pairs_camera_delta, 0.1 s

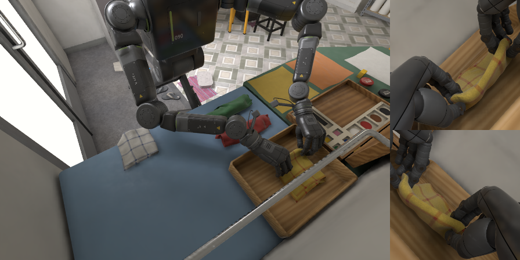R 303 131 662, 43 72 54, 70 11 -70, 2, tips 16 39 123, 21 57 125, 4 56 125, -13 52 122, -28 54 109. L 402 80 696, 8 90 42, -9 -42 90, 2, tips 16 -38 124, 21 -54 126, 4 -55 125, -13 -49 122, -28 -51 109. Base. Camera 663, -2 -57 -82

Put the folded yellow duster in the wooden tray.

R: position x=-5 y=-4 z=+9 rotation rx=+0.3 ry=-0.6 rz=+0.4 grip=-2 thumb thumb_x=+0 thumb_y=+9 thumb_z=-3 index index_x=+0 index_y=-7 index_z=-2 middle middle_x=+0 middle_y=-3 middle_z=-1 ring ring_x=+0 ring_y=+0 ring_z=+0 little little_x=+0 little_y=+0 little_z=+0 | L: position x=-6 y=-3 z=+9 rotation rx=+1.1 ry=+0.0 rz=-0.1 grip=-2 thumb thumb_x=+0 thumb_y=-6 thumb_z=-2 index index_x=+0 index_y=+5 index_z=-2 middle middle_x=+0 middle_y=+0 middle_z=+0 ring ring_x=+0 ring_y=+0 ring_z=+0 little little_x=+0 little_y=-1 little_z=+0
